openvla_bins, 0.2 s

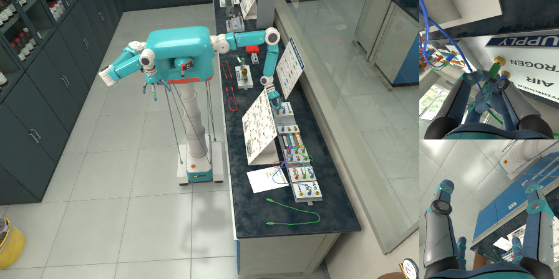R -302 -278 1545, 9 66 74, 100 -8 -4, 126, tips 0 -73 123, 72 0 123, 0 72 123, -72 0 123. L 479 -218 1889, 39 92 9, -28 3 96, 0, tips 0 -17 96, 8 0 123, 0 16 68, -8 0 123. Base. Camera 2226, -8 -66 -74

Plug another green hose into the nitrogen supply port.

128 128 128 128 128 128 255 128 128 128 128 128 128 128 128 128 128 128 128 128 130 131 128 128 128 0 128 128 128 126 128 126 128 128 128 129 128 126 128 128 128
